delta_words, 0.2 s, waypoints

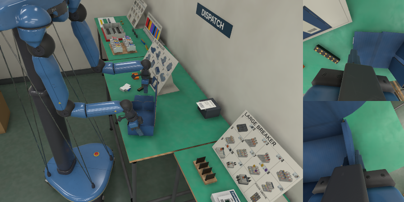R -25 1050 999, 39 92 -1, -4 0 -100, 14. L -4 1031 1398, 3 100 -1, -13 -1 -99, 0. Base. Camera 1076, 2 63 78, 100 -4 0

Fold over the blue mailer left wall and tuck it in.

R right 1 down 3 tipright 1 close 5 L down 26 away 18 ccw 5 tipleft 2 open 1 B500500500
